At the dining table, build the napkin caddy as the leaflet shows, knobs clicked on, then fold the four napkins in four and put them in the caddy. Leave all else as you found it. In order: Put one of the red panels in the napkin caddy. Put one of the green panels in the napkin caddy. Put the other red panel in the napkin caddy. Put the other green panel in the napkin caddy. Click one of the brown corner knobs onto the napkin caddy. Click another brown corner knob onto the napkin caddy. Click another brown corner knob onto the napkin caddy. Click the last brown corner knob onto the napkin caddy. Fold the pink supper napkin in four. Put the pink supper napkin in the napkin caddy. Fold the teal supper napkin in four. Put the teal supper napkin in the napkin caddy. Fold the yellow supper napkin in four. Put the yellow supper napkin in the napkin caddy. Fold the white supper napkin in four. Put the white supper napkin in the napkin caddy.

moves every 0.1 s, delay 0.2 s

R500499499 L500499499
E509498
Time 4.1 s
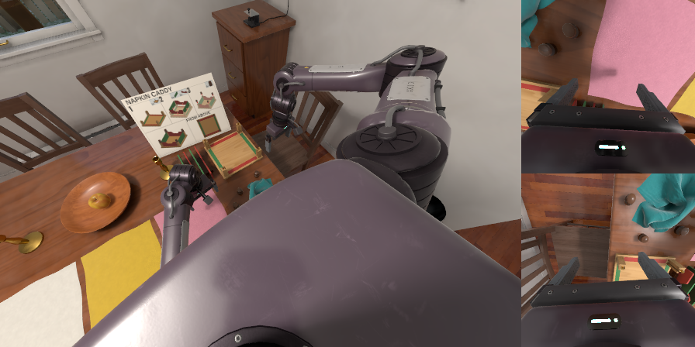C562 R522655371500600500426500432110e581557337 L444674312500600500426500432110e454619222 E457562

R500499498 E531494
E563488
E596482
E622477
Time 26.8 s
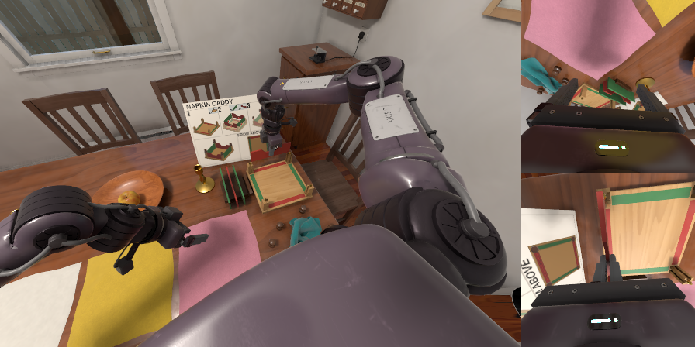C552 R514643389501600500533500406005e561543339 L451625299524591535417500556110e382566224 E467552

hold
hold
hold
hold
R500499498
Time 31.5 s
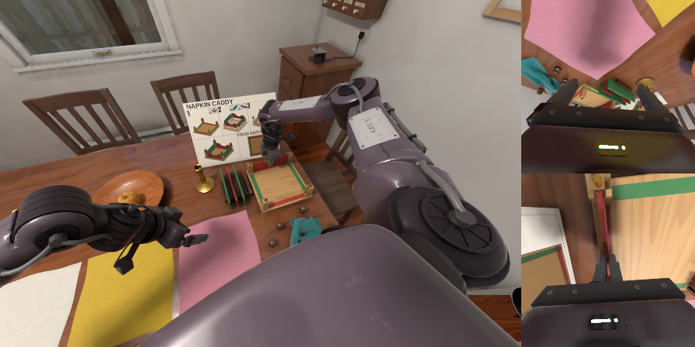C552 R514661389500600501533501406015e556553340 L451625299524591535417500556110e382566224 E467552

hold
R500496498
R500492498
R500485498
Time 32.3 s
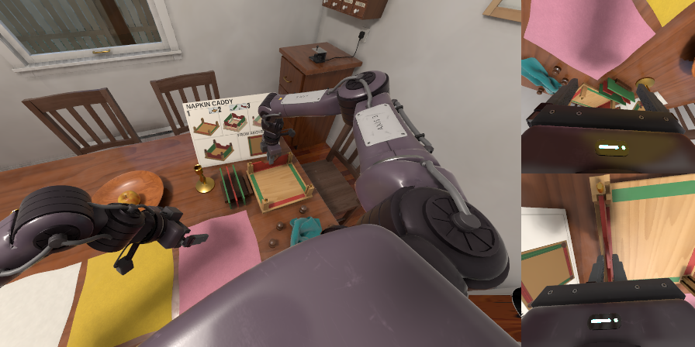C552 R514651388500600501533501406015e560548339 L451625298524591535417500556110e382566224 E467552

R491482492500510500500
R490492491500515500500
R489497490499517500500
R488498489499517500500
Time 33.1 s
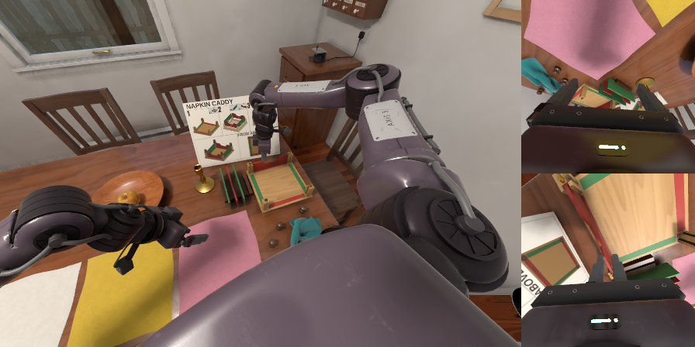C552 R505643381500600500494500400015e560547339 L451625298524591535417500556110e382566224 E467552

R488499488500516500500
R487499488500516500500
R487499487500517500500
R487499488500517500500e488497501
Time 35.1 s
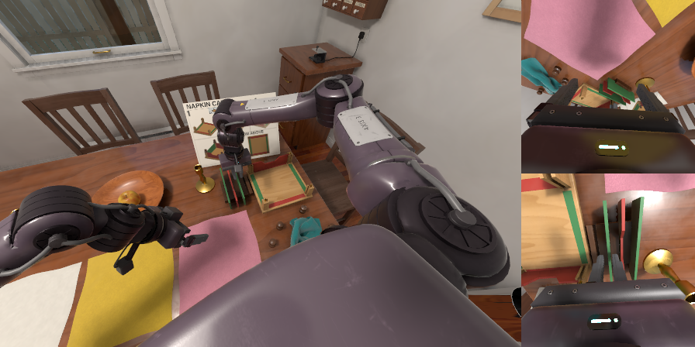C552 R478648359500600500406500467015e545553340 L451625299524591535417500556110e382566224 E467552

hold
hold
hold
R501502499
R501505499
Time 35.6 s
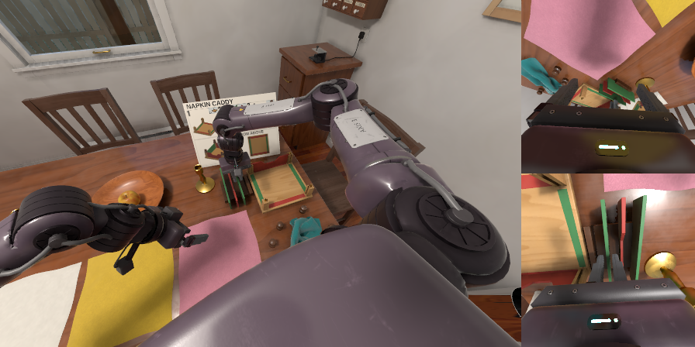C552 R478651359500600500406500466015e544554340 L451625298524591535417500556110e382566224 E467552

R501510499
R500514500e493505499
R500516500e492506499
R501514499
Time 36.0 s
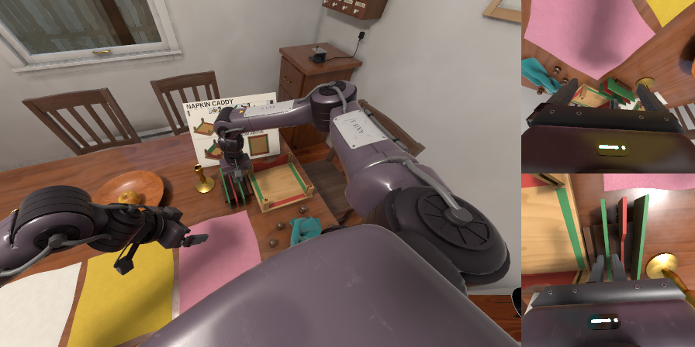C552 R479654359500600500406500466015e543555340 L451625299524591535417500556110e382566224 E467552

R501511499
R501507499
hold
hold
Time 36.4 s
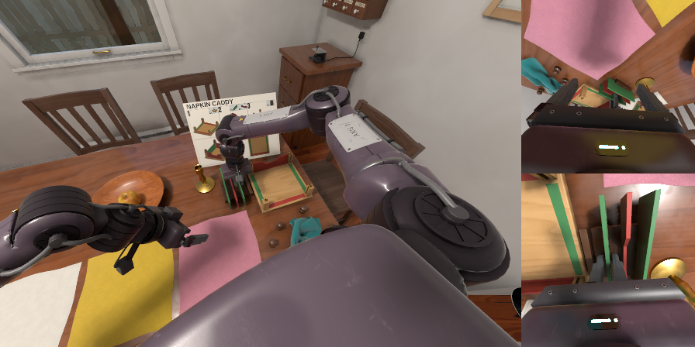C552 R479660359500600500406500466015e542558340 L451625298524591535417500556110e382566224 E467552

R500499499500501500485
hold
hold
hold
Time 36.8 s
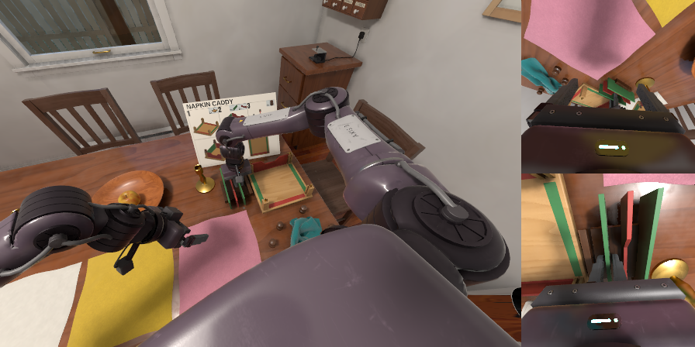C552 R478661359500600500406500467015e542558340 L451625298524591535417500556110e382566224 E467552

hold
hold
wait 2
R501496500
R501493500
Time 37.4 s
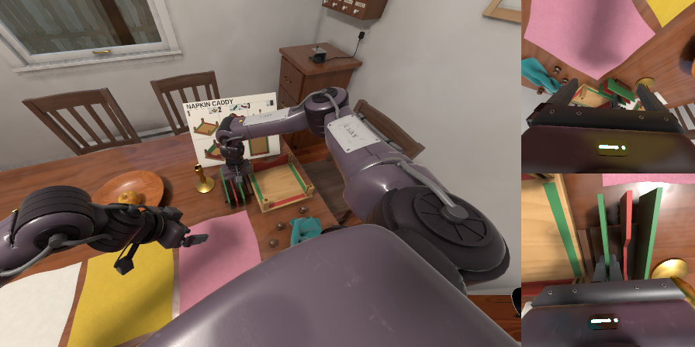C552 R478661359500600500406500467005e542558340 L451625298524591535417500556110e382566224 E467552

R500487499
R500481498
R501471499
R501463499
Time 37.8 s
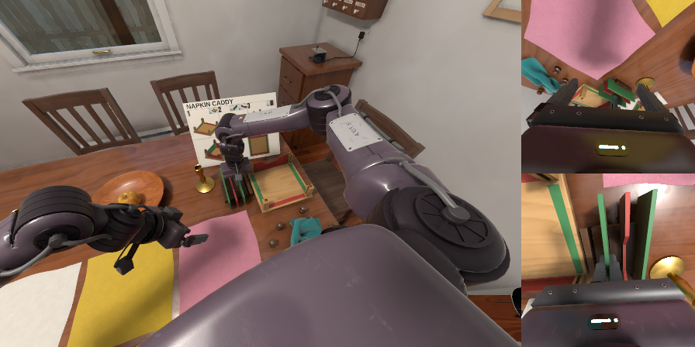C552 R478656359500600500406500467005e543556340 L451625298524591535417500556110e382566224 E467552

R501458499e504476501
R505460500e506471500
R521472503e518480499
R537487506e530491498
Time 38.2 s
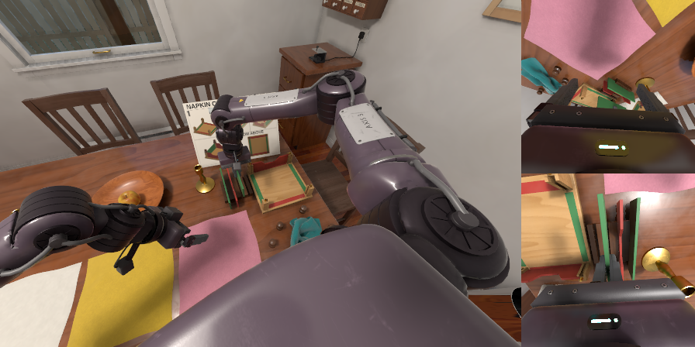C552 R479639360500600500406500467005e547546340 L451626298524591535417500556110e382566224 E467552

R546495509e536497496
R548498510e537499494
R547500509e537500492
R546499509
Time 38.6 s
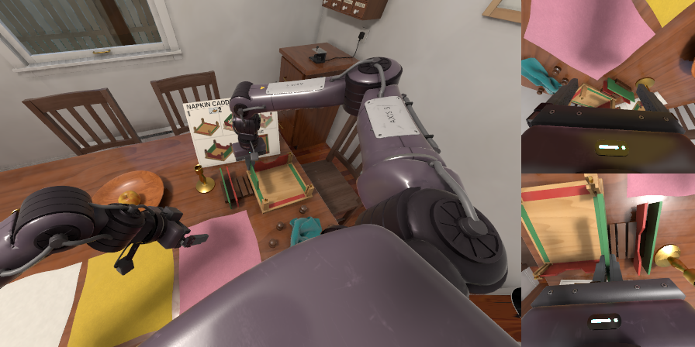C552 R498635363500600500406500467005e563543338 L451625298524591535417500556110e382566224 E467552

R546499509
R547500509
R547500508
R546499509
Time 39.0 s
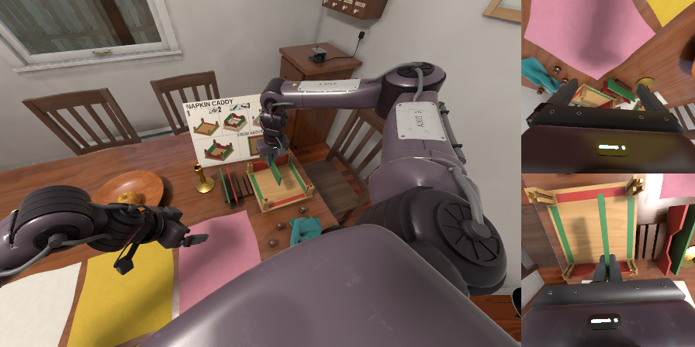C552 R518635368500600500406500467005e579544333 L451625299524591535417500556110e382566224 E467552

R546499509
R545500508
R536503506e515501489
R526507505
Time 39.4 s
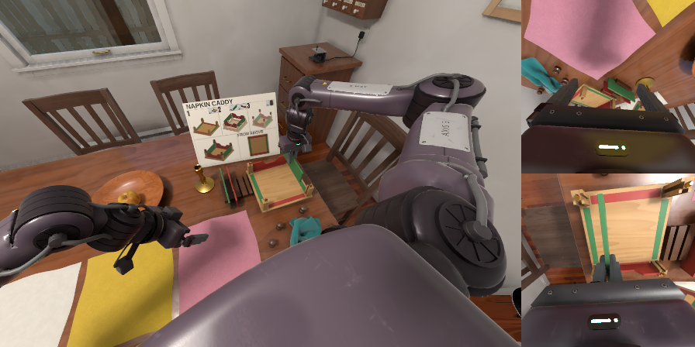C552 R539636372500600500406500467005e592547325 L451625299524591535417500556110e381566224 E467552

R513510502
R504511499
R500509499
R499506499
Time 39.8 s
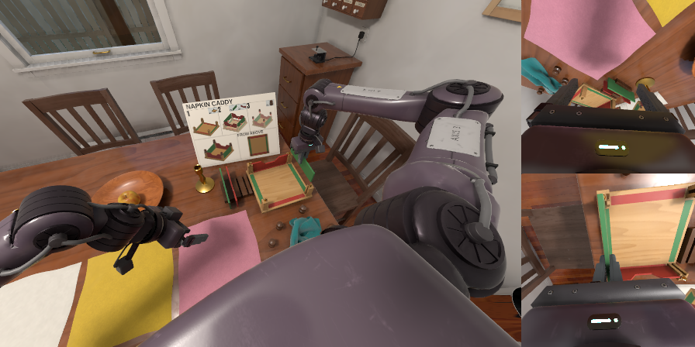C552 R546640374500600500406500467005e594547323 L451625299524591535417500556110e381566224 E467552

R499503499
R500502498
hold
hold
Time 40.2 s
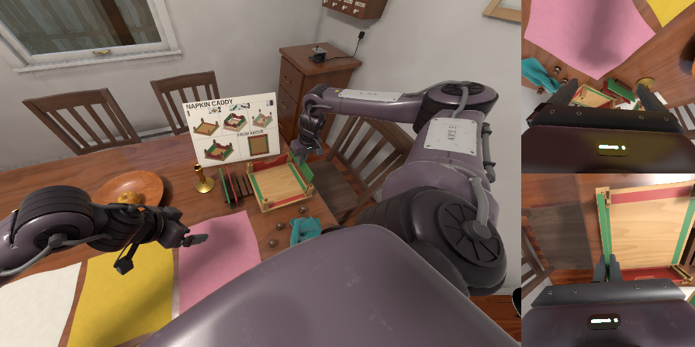C552 R546643374500600500406500467005e594548324 L451625299524591535417500556110e381566224 E467552

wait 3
R499499499
R499500498
R499501498
R499502498500499500500
R499502498
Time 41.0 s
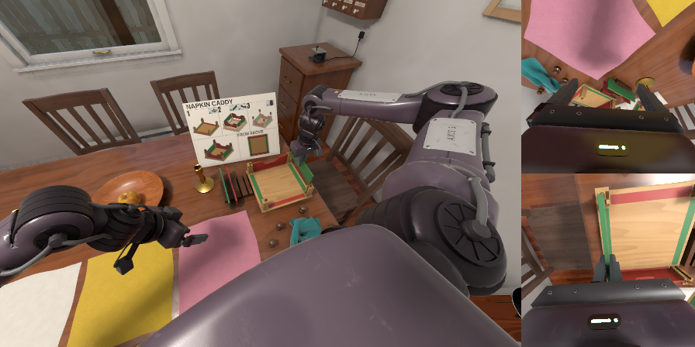C552 R545643374500600500406500467005e594548324 L451625299524591535417500556110e381566224 E467552

R500503499
R500503499
R500504499
R500504498
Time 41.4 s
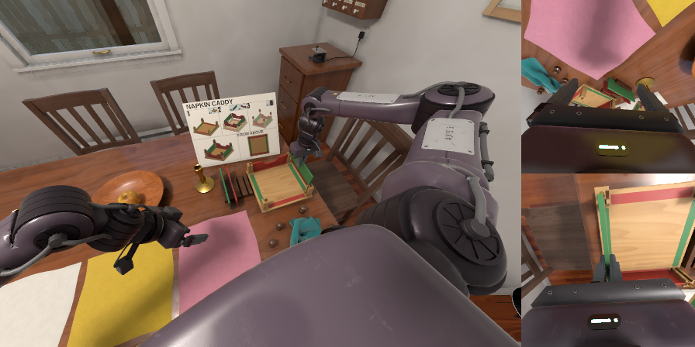C552 R545645374500600500406500466005e593548324 L451625299524591535417500556110e381566224 E467552

R500505498
R499504499
R499504499
R500504498
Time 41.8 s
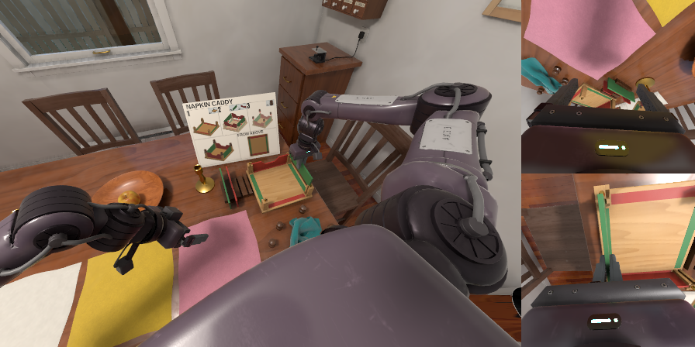C552 R545647373500600500406500466005e593549325 L451625299524591535417500556110e381566224 E467552

R500504498
R500504499
R499505499
R499505499
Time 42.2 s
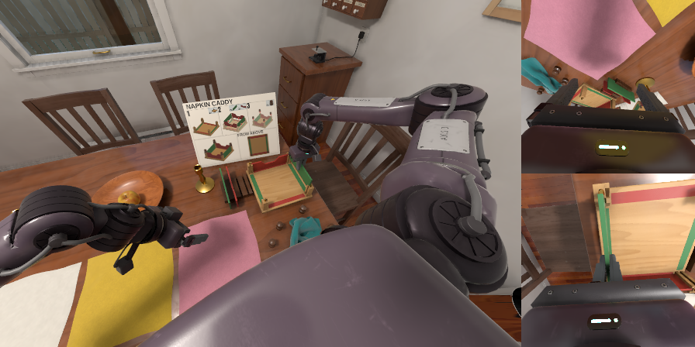C552 R545650373500600500406500466005e592549325 L451625299524591535417500556110e381566224 E467552

R500504498
R500504498
R500504498
R499504499
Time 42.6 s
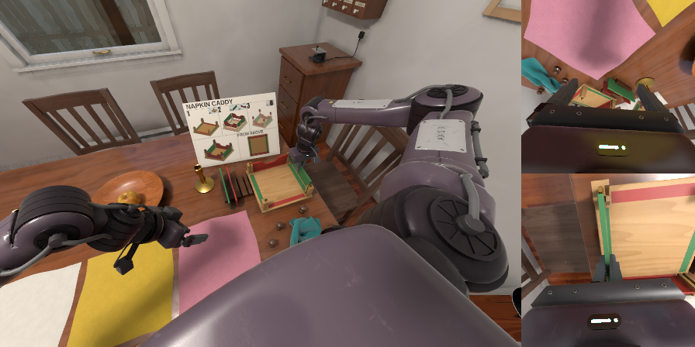C552 R545653373500600500406500466005e592550326 L451625299524591535417500556110e381566224 E467552

R499504499
R500504499
R500504499
R500505499
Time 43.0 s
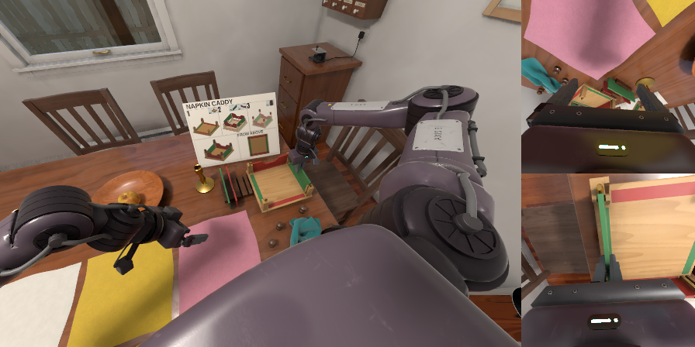C552 R545655373500600500406500466005e591551326 L451625299524591535417500556110e381566224 E467552

R499504499
R500504498
R500504498
R500504498
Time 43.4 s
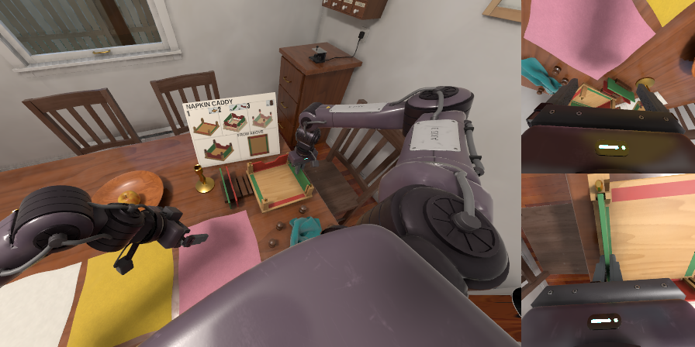C552 R545657373500600500406500467005e590551327 L451625299524591535417500556110e381566224 E467552

R499502499
R499502499
hold
R500501499
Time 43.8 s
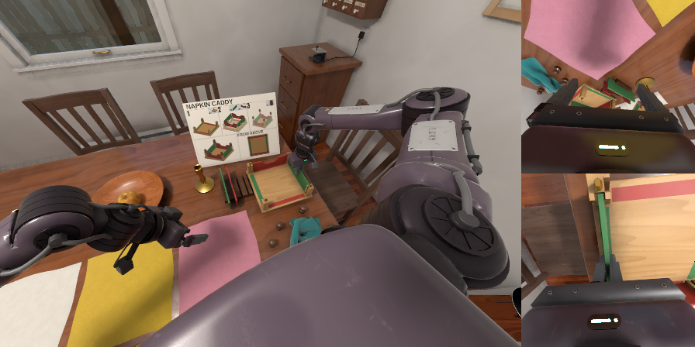C552 R545659373500600500406500467005e589552327 L451625299524591535417500556110e381566224 E467552

hold
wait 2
R500499499
hold
hold
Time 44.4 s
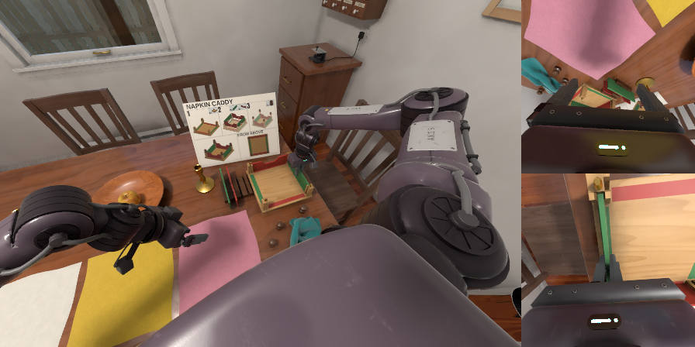C552 R545659374500600500406500467005e589552327 L451625299524591535417500556110e381566224 E467552

hold
R500499499500500500510
hold
hold
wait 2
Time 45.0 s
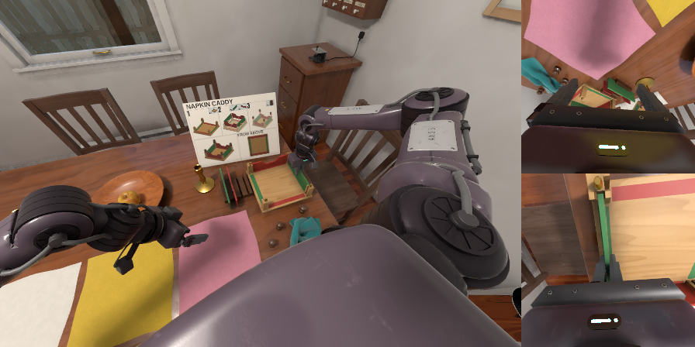C552 R545659374500600500406500467013e590552327 L451625299524591535417500556110e381566224 E467552

R500495498
R499488498
R499478499
R498470498
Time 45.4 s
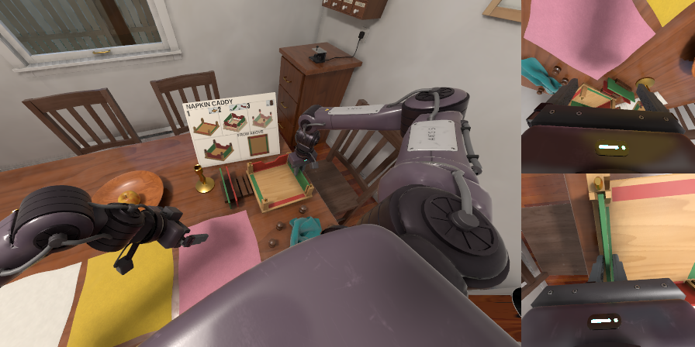C552 R546658373500600499406500466015e590551326 L451625299524591535417500556110e381566224 E467552

R493468497
R484471495
R469482492
R458492490
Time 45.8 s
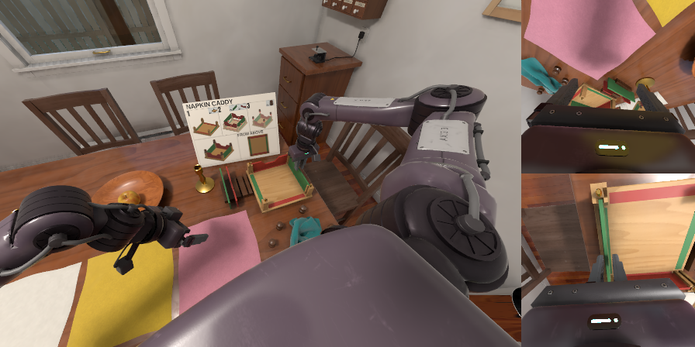C552 R543646373500600500406500467015e592549325 L451625299524591535417500556110e381566224 E467552

R454498488e470496518
R454499488e470495517
R455499489e468497516
R455499488e466499515
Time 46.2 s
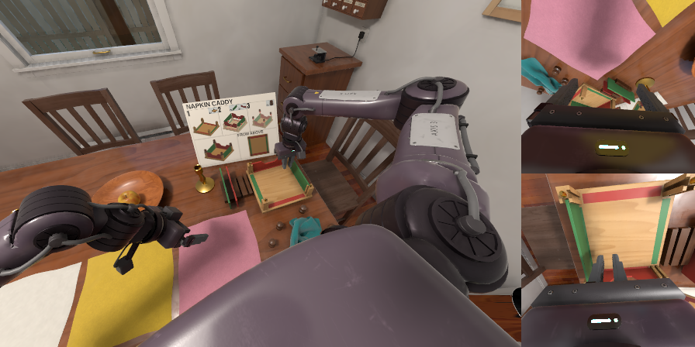C552 R525643369500600500406500466015e581547332 L451625299524591535417500556110e381566224 E467552

R455499488e465500514
R455500489e463500512
R454500489
R454499489
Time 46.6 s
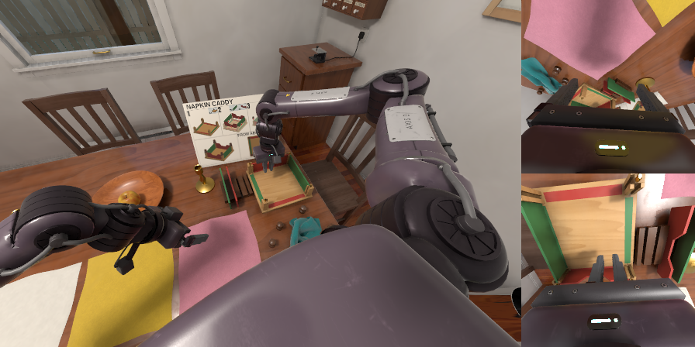C552 R505644364500600500406500467015e566548338 L451626299524591535417500556110e382567224 E467552

R454498488
R456499488
R458503489
R461507491e460505499
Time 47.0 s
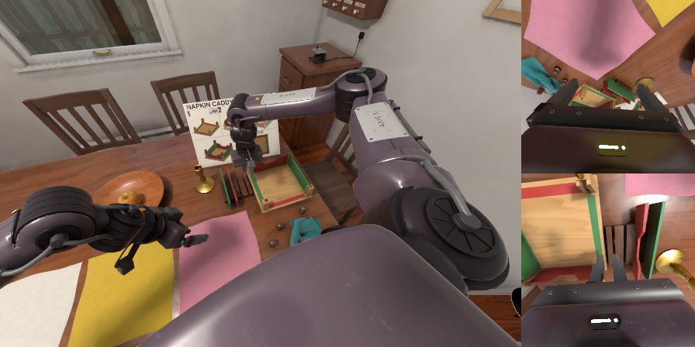C552 R485643360500600499406500466015e549549340 L451626299524591535417500556110e382566224 E467552

R476513494e472507498
R491517497501500500500e485509498
R499514499
R502508499
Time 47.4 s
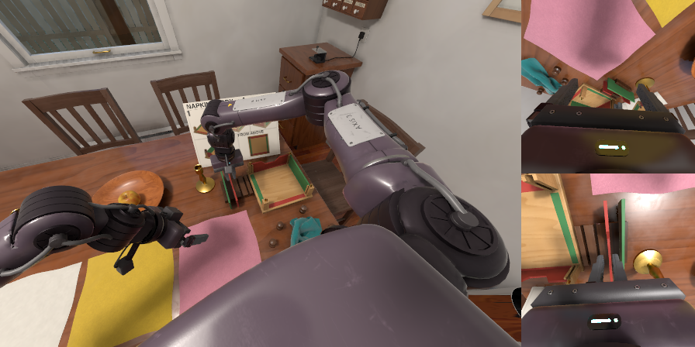C552 R471647357501600500406500467015e538551340 L451625299524591535417500556110e382566224 E467552

R501503499
hold
hold
hold
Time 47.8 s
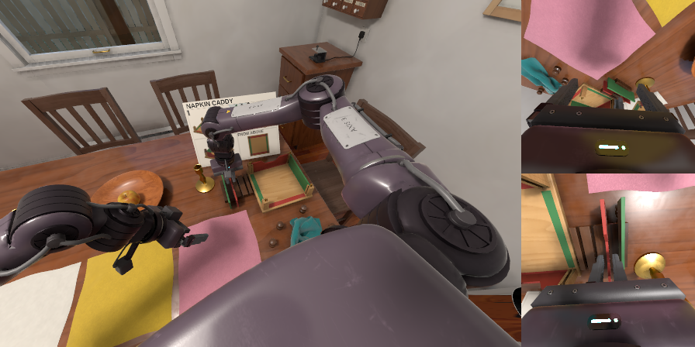C552 R471650357500600500406500467015e537552340 L451624299524591535417500556110e382565224 E467552

hold
hold
R502500500
hold
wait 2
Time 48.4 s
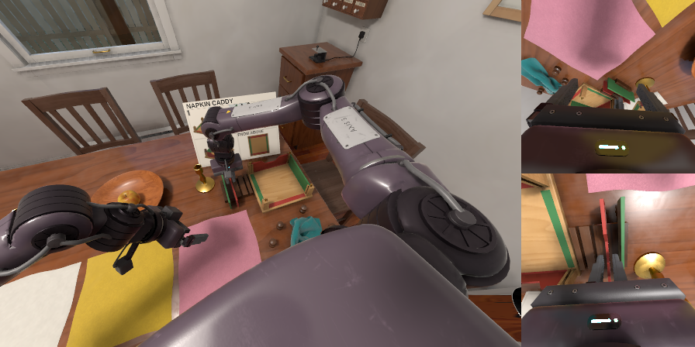C552 R471650357500600500406500467015e537552340 L451625299524591535417500556110e382565224 E467552

R501502498
R501505498
R501511499
R501516499
R501518499500500501500
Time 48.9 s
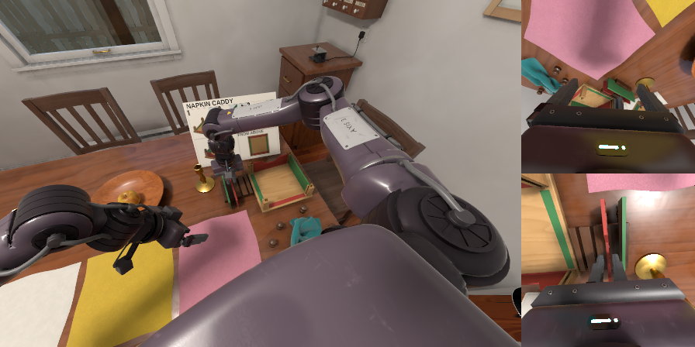C552 R471652357500600500406500467015e537554340 L451625299524591535417500556110e382565224 E467552

R500518499
R501513500
R501508499
hold
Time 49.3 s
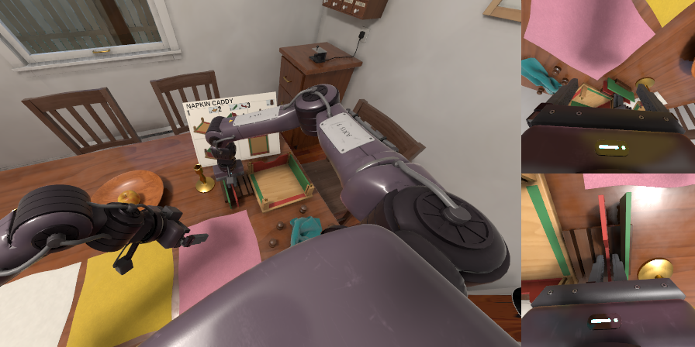C552 R471660357500600500406500467015e535558339 L451625298524591535417500556110e382565224 E467552

hold
R501499499500500500485
hold
hold
hold
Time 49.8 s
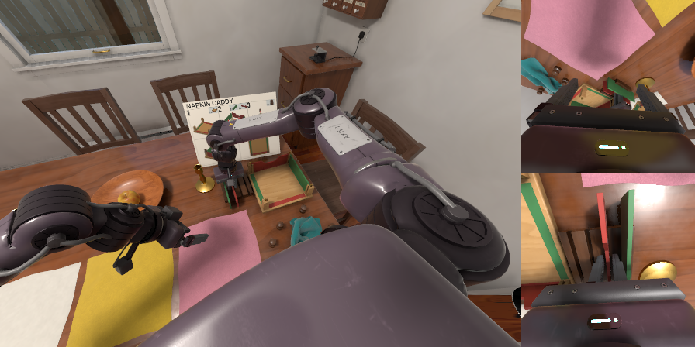C552 R471662357500600500406500467015e535558339 L451625299524591535417500556110e382565224 E467552

hold
R500499499
hold
hold
hold
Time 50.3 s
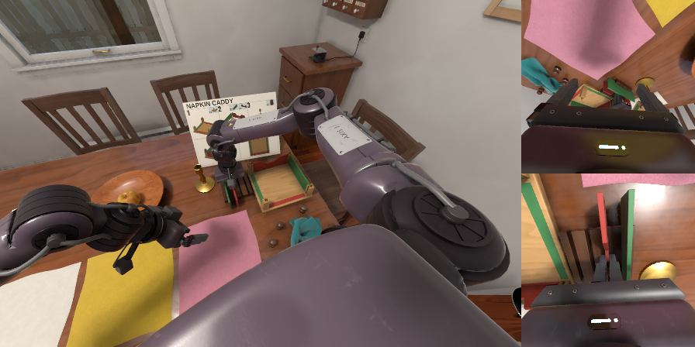C552 R471662357500600500406500467005e535558339 L451625298524591535417500556110e382565224 E467552

R501496499
R501492499
R501487499
R501481500
R500470500e502484501
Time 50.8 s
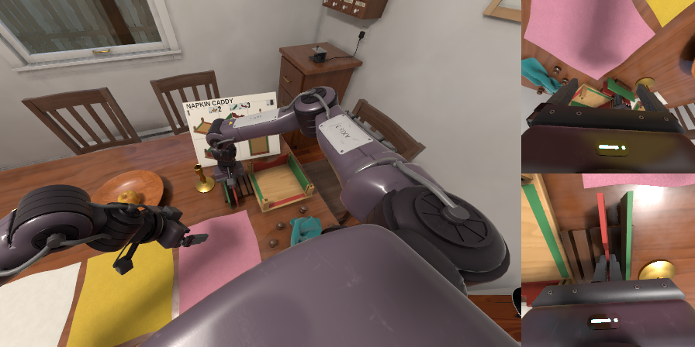C552 R472659357500600500406500467005e536557339 L451625298524591535417500556110e382565224 E467552

R501462499e503480502
R502457498e506480501
R505460497e506480500
R509473497500494500500e509481500
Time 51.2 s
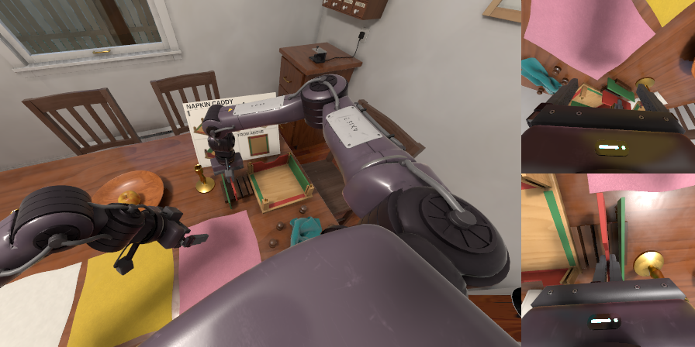C552 R472644357500600500406500467005e540549340 L451625298524591535417500556110e382566224 E467552

R516488496500487500500e509484499
R520496494500484500500e515490500
R522498494500484500500e518495500
R522500494500484500500e515495499
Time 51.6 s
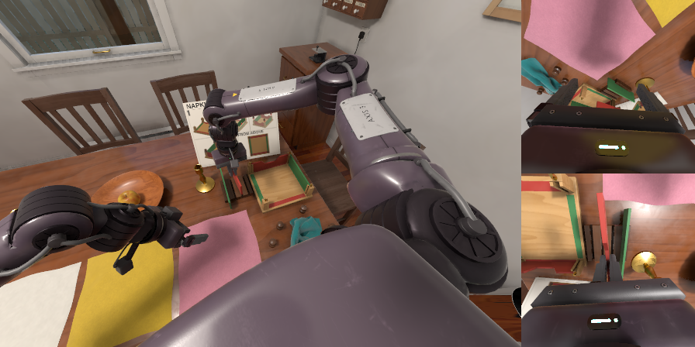C552 R478637355500600500412500452005e546542340 L451625299524591535417500556110e382566224 E467552

R522501493500484499500e517498499
R521499493500484500500e517497498
R522499493499484500500e518497498
R522499494500484500500
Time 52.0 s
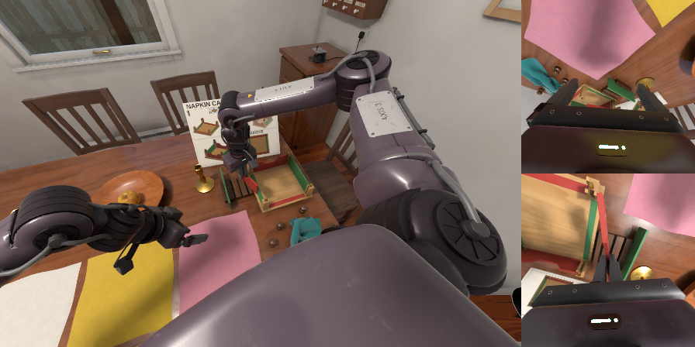C552 R487637353500600500427500432005e555540339 L451625299524591535417500556110e382566224 E467552

R521499494500483500500
R522500493500483499500
R521499493500484499500
R521499494500484500500
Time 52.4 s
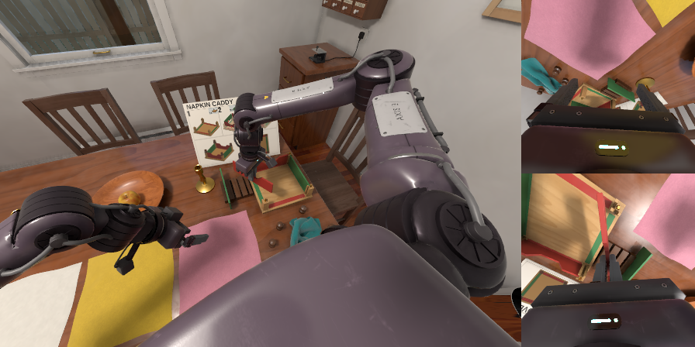C552 R497637350500600500447500415005e564540338 L451625299524591535417500556110e382566224 E467552

R522499494500484500500
R522499493500484500500
R521499493500484500500
R522499494500484500500
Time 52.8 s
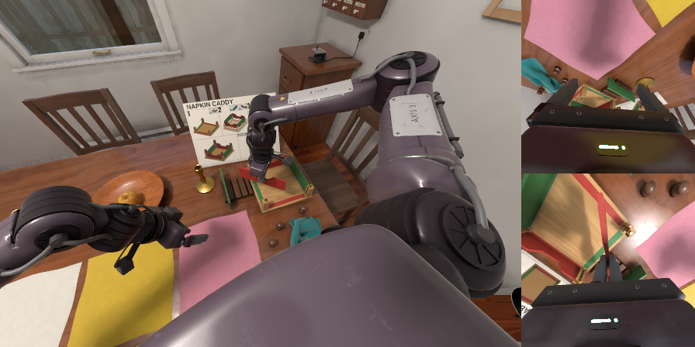C552 R506637348500600500469500405005e573540335 L451625299524591535417500556110e382566224 E467552

R522499494500484500500
R521499493500484499500
R521500493500484499500
R521499494500484500500
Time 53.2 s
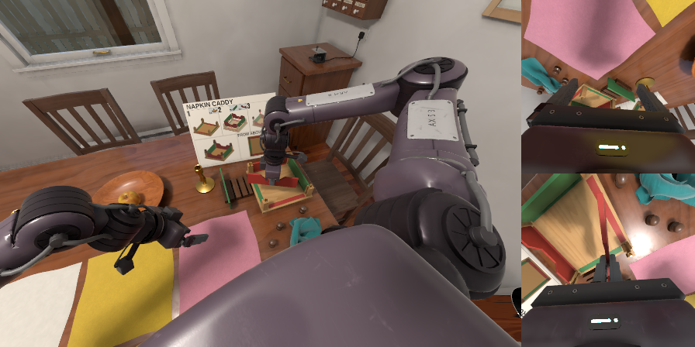C552 R515637345500600500494500400005e582541331 L451625299524591535417500556110e381566224 E467552

R522499493500484500500
R522499493500484500500
R520500494500485500500
R517503495500487500500
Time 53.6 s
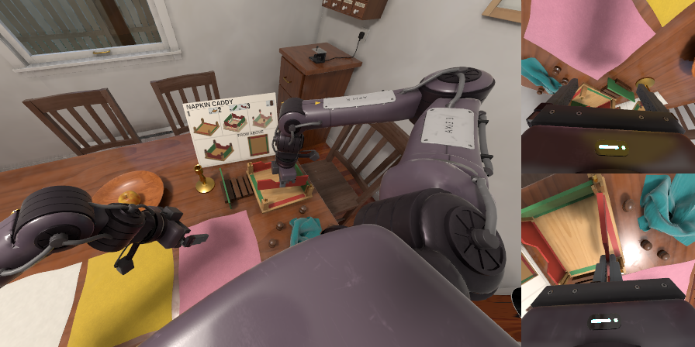C552 R525637343500600499519499402005e592544325 L451625299524591535417500556110e381566224 E467552

R512507495500491500500
R506510497501495499500
R502512499
R500510499500500500500
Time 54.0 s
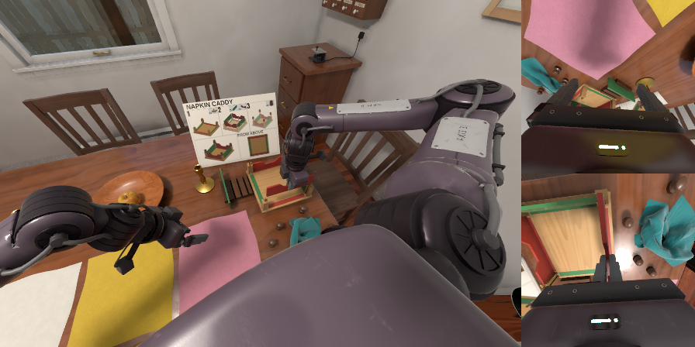C552 R530640342500600500533500406005e596546322 L451625299524591535417500556110e381566224 E467552

R499507499
R500503498
R500501498
hold
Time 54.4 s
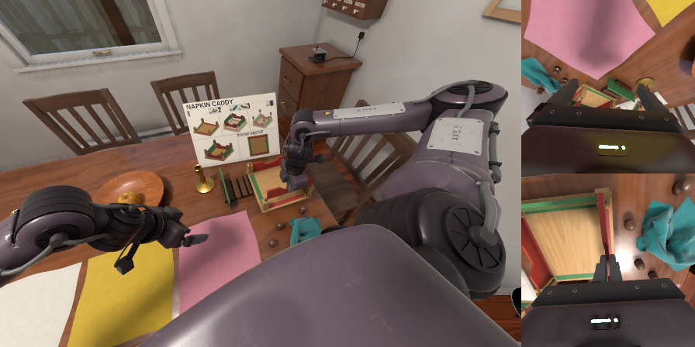C552 R531644342500600500533499406005e595547322 L451625299524591535417500556110e381566224 E467552

hold
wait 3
R499499498
hold
hold
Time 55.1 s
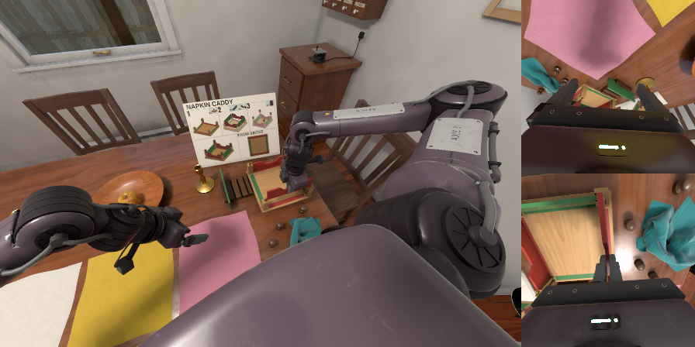C552 R530644341500600500533500406005e595547323 L451625299524591535417500556110e381566224 E467552

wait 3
R500500499
R500501500
R500501500
R500501500500499500500
R500501499
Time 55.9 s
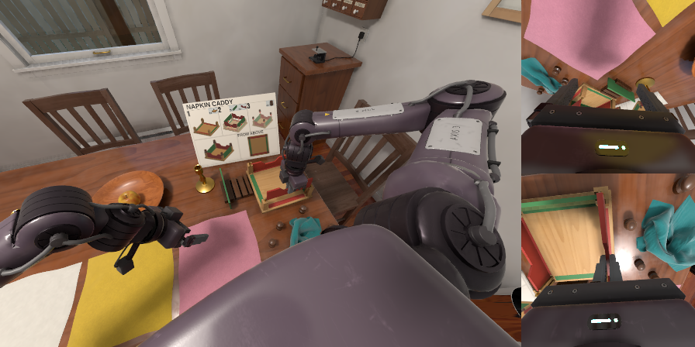C552 R530645342500600500533499406005e595547323 L451625299524591535417500556110e381566224 E467552

R500502499
R500503499
R499503499
R499503499
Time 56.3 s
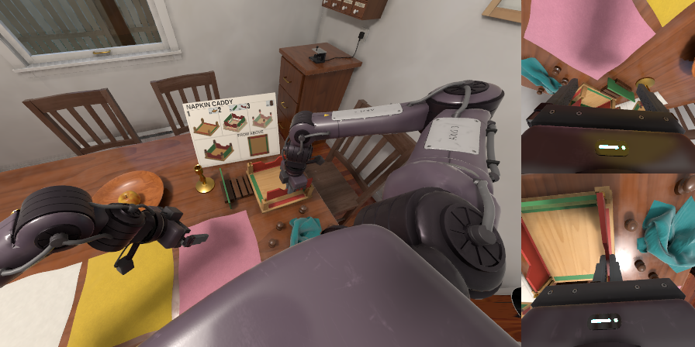C552 R530646342500600499534499406005e595547323 L451625299524591535417500556110e381566224 E467552

R500504499e500505501
R500505499501500501500
R500505499
R500504499
